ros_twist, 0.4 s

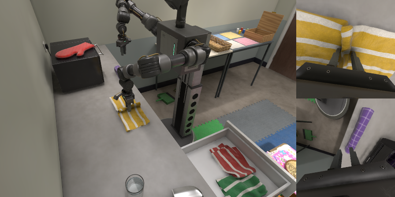R 356 -334 1112, 0 0 -100, 83 56 0, 24. L 504 130 924, 0 0 -100, -1 -100 0, 34. Camera 780 1005 1739, -34 -70 -63, -90 44 0

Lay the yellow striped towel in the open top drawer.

right_twist: {linear: {x: 0.000, y: 0.000, z: 0.000}, angular: {x: 0.00, y: 0.00, z: 0.00}}
right_gripper: {position: 0.024}
left_twist: {linear: {x: 0.000, y: 0.000, z: -0.004}, angular: {x: 0.00, y: 0.00, z: 0.00}}
left_gripper: {position: 0.026}
